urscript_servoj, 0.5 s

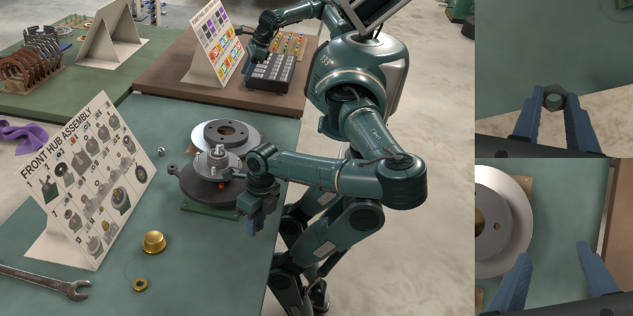R joints 109 72 -104 132 -96 74 41, 393 -246 195, 31 12 -94, 35 -94 0, 48. L joints 76 112 -95 138 -100 75 -1, 217 411 90, -1 0 -100, -47 -88 0, 23. Torso joints 406. Base. Camera 126 1195 845, 15 -81 -57, -97 -23 6
servoj([1.8969, 1.2637, -1.8091, 2.3111, -1.6674, 1.2928, 0.7108]) # right
rq_move(143) # right
servoj([1.3239, 1.9594, -1.6543, 2.4110, -1.7450, 1.3011, -0.0150]) # left
rq_move(202) # left
set_torso([0.406])
set_base([0.000, 0.000, 0.0000])

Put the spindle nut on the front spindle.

servoj([1.8975, 1.2640, -1.8085, 2.3112, -1.6662, 1.2935, 0.7103]) # right
servoj([1.4777, 1.6278, -1.3847, 2.4392, -1.4949, 1.6309, 1.1997]) # left
rq_move(226) # left
